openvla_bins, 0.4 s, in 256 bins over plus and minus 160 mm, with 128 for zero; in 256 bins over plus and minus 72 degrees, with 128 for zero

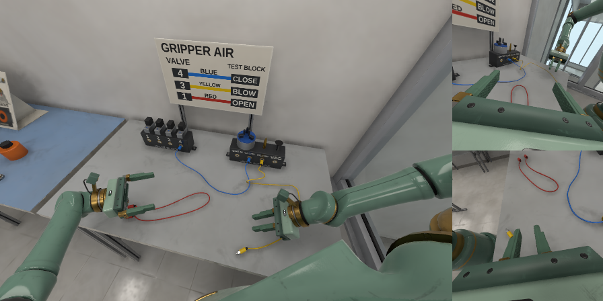R 97 228 569, -77 38 52, 10 -72 68, 27. L -241 127 576, 96 -15 24, 28 70 -66, 110. Base. Camera 654, 0 -69 -72

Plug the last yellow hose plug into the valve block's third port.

116 161 120 128 107 106 62 128 128 128 128 128 128 255 128 128 128
